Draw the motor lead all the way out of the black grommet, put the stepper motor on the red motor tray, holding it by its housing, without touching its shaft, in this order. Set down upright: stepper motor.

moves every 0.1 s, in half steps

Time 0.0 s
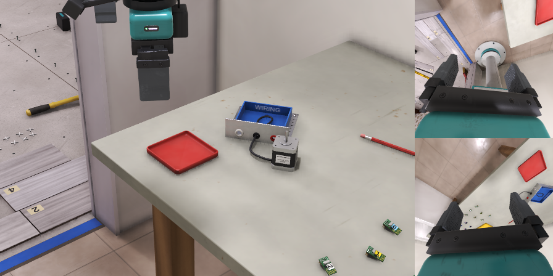C532 R483607462500600500489500599094 L451624564499600500510500401094

R500500500500500500476
R510506511500488502500
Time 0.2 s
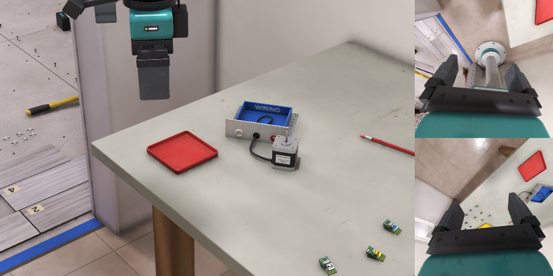C532 R484607462499600500488500599084 L451624564499600500510500401094

R527516528499470504500
R543526542499450504500
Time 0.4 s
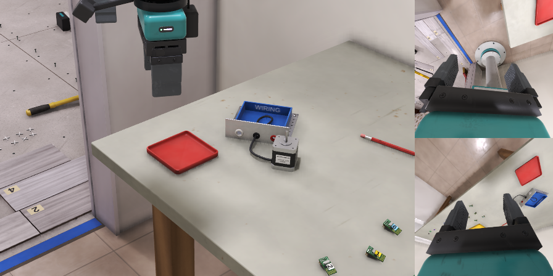C532 R487609466498600499473500596070 L451624564499600500510500401094

R550532549499432504500
R552532553497422507500
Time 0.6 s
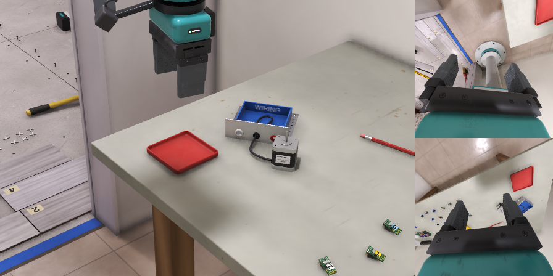C532 R493613471496600498448500585070 L451624564499600500510500401094

R555534556493418507500
R554534552493420505500
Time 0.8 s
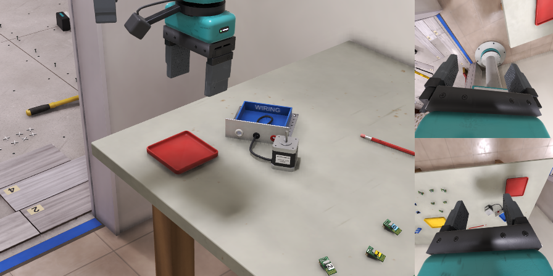C532 R499616477494600494424500565070 L451624564499600500510500401094

R556534552493422505500
R557534554490420503500
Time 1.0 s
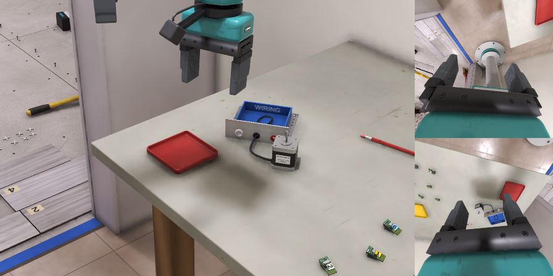C532 R505620483495599489408499539070 L451624564499600500510500401094

R556534552490420501500
R558534552492420499500
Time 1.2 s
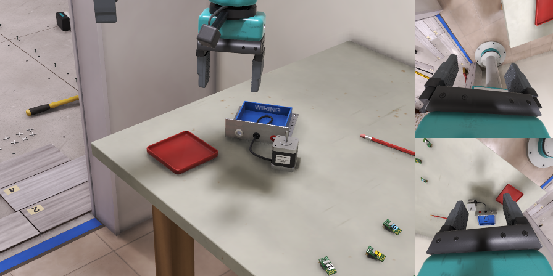C532 R512624489498599485400499510070 L451624564499600500510500401094

R557534554490420500500
R559536554490420498500
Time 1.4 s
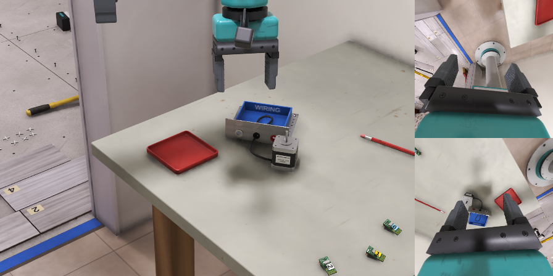C532 R518628495503598481402499479070 L451624564499600500510500401094

R558540552491420495500
R556542552493420495500
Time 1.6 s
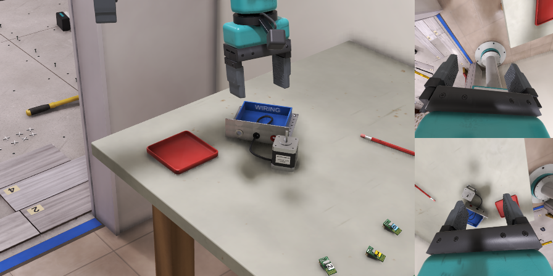C532 R524632501510598480413499450070 L451624564499600500510500401094

R554546552495418493500
R552552549495420493500
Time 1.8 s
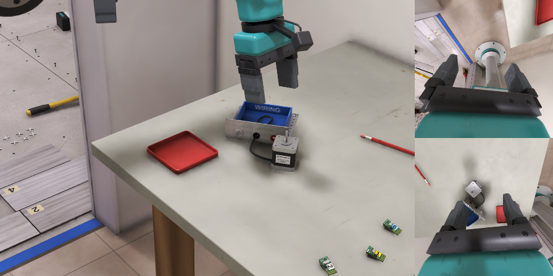C532 R530637506518597483433500426070 L451624564499600500510500401094

R547558545497420494500
R536558535499432494500
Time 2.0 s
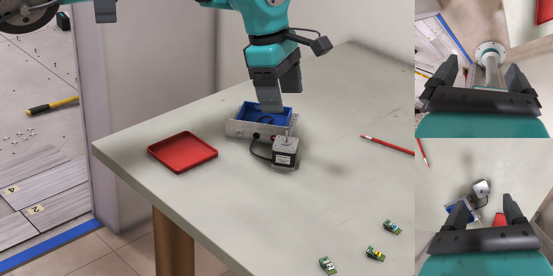C532 R535644511524596488457499410070 L451624564499600500510500401094

R523552521499450496500
R512536512500470498500
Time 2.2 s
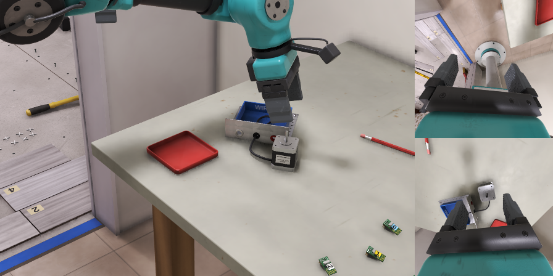C532 R536650513526596492472499404070 L451624564499600500510500401094

R505516503
R502502500502498500500
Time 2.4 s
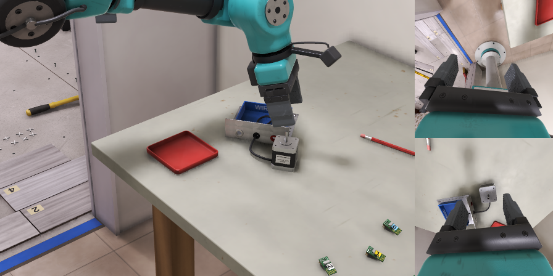C532 R537650513527596493474500403070 L451624564499600500510500401094

hold
hold
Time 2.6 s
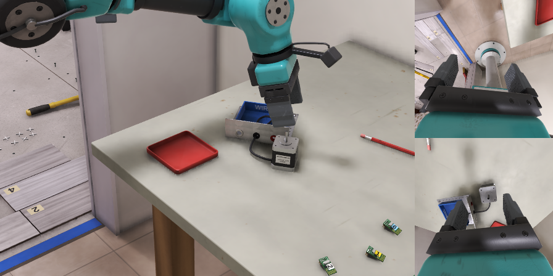C532 R537651513526596493475500403070 L451624564499600500510500401094

R502502498
R505512491
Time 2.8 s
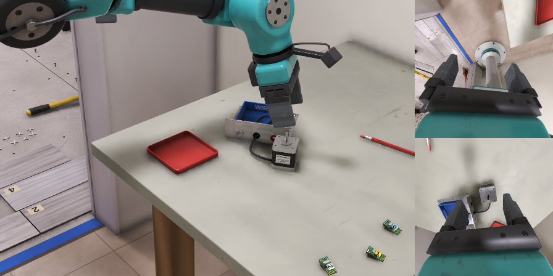C532 R537651513526596493475500403070 L451624564499600500510500401094

R508528485
R508544485500502500500
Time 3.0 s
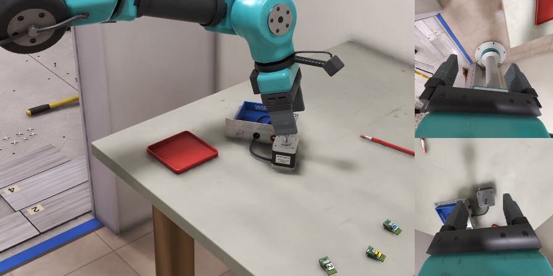C532 R538655511526596493474500403070 L451624564499600500510500401094

R505556491
R502562498
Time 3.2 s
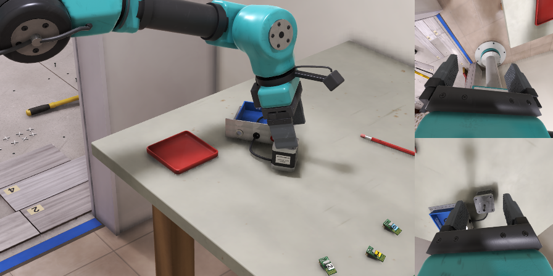C532 R538661510526596493474500404070 L451624564499600500510500401094

R502558498500500498500
R500546500
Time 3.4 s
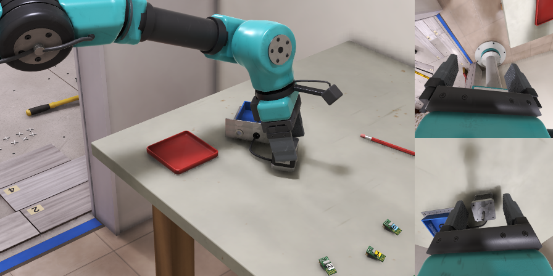C532 R538668510527596493474500404070 L451624564499600500510500401094

R500530500
R500514502
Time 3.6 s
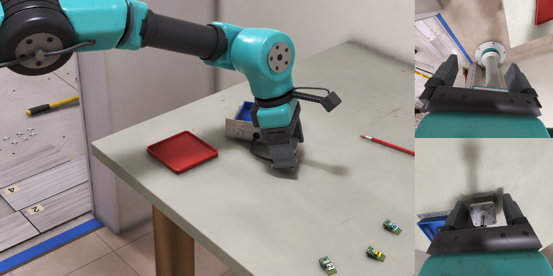C532 R539670510527596493474500404070 L451624564499600500510500401094

R500504500
R500500500
hold
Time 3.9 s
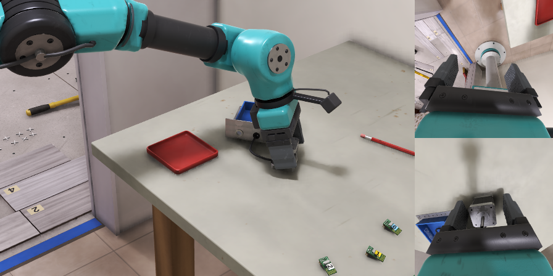C532 R539670510527596493474500404070 L451624564499600500510500401094

R500500500500500500461
hold
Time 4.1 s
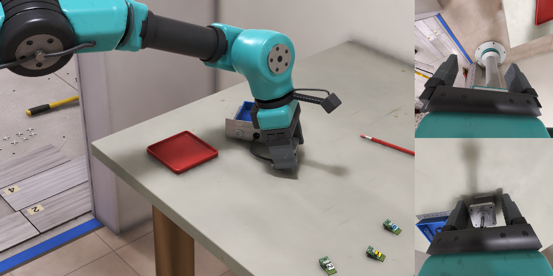C532 R539670510527596493474500404062 L451624564499600500510500401094

hold
hold
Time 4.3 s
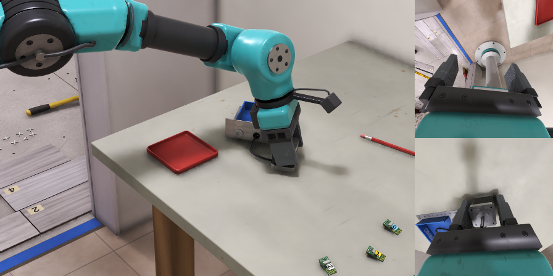C532 R539670510527596493474500404044 L451624564499600500510500401094

hold
hold
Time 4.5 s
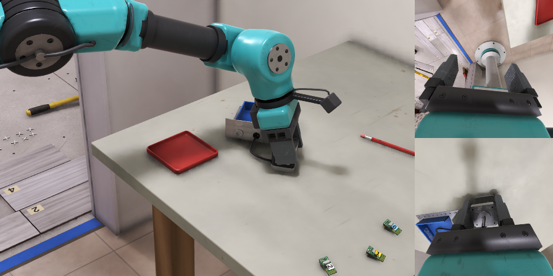C532 R539670510527596493474500404042 L451624564499600500510500401094

R498498498
R494488487500504500500
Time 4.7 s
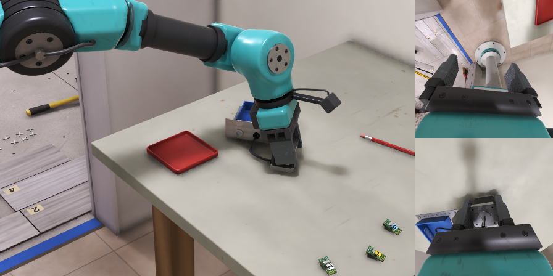C532 R538670510527596492473500404042 L451624564499600500510500401094

R490476471500508500500
R482476450500518500500
